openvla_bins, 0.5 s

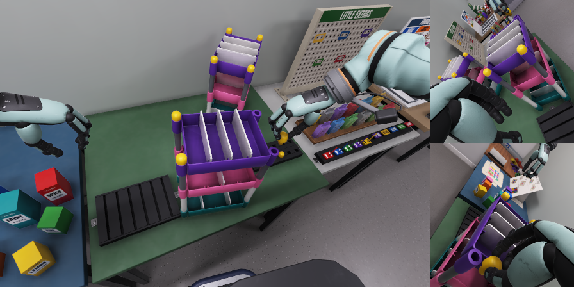R 151 -21 441, -15 61 78, -99 -6 -14, 12, tips 16 30 103, 20 56 104, 2 52 102. L -244 5 342, -11 61 79, -79 43 -44, 21, tips 13 -22 104, 18 -56 105, 3 -56 105. Base. Camera 1437, 11 -61 -79

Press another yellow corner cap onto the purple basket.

119 140 122 128 127 126 0 128 128 128 128 128 128 128 128 128 128 128 128 128 128 128 67 128 128 128 128 128 128 128 128 128 128 128 128
